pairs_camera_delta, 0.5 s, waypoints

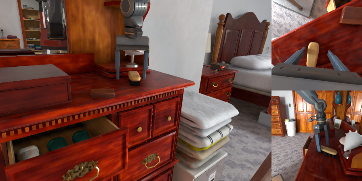R -20 -62 774, -5 89 45, -99 -1 -10, 101. Camera 1055, 4 -95 -32

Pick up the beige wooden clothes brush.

position x=+0 y=+6 z=+1 rotation rx=+0.1 ry=+0.0 rz=+0.0 grip=-40
